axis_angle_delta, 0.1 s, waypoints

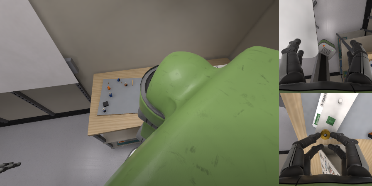R 63 -618 118, 0 -1 -100, 67 -74 0, 23, tips 18 -19 147, 18 20 147, -18 14 145, -18 -13 145. L 515 323 201, 0 0 -100, 52 -85 0, 126, tips 18 74 147, 18 -74 147, -18 -74 147, -18 74 147. Base. Head -56 55. Camera 72 -60 779, 32 -48 -82, -83 -56 0

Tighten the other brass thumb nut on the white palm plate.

right position: 0.0 -0.1 -0.1; gripper: 0.5; thumb: 0.0 2.8 -1.5; index: 0.0 -3.9 -2.5; middle: 0.0 -3.3 -2.1; ring: 0.0 3.3 -2.2
left position: 0.0 -0.1 0.0; rotation: 0.67 0.37 -0.65 0.4
base: 0.0 0.0 0.0
head: 0.6 -0.2
